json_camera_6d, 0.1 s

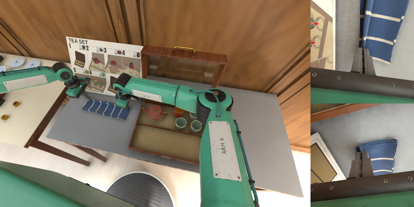R -162 18 795, -13 49 86, -27 82 -51, 3. L -390 -30 829, 18 56 81, -27 82 -50, 2. Base. Camera 1507, -2 -52 -85
{"right": {"position": [-0.162, 0.018, 0.795], "rotation": [0.955, 0.297, -0.026, -0.269, 0.820, -0.506], "gripper": 0.003}, "left": {"position": [-0.390, -0.030, 0.829], "rotation": [0.945, 0.130, -0.301, -0.273, 0.820, -0.503], "gripper": 0.002}, "base": [0.000, 0.000, 0.000]}

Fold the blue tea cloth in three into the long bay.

{"right": {"position": [-0.162, 0.013, 0.786], "rotation": [0.955, 0.297, -0.026, -0.269, 0.820, -0.506], "gripper": 0.006}, "left": {"position": [-0.391, -0.035, 0.822], "rotation": [0.945, 0.130, -0.301, -0.273, 0.820, -0.502], "gripper": 0.000}, "base": [0.000, 0.000, 0.000]}
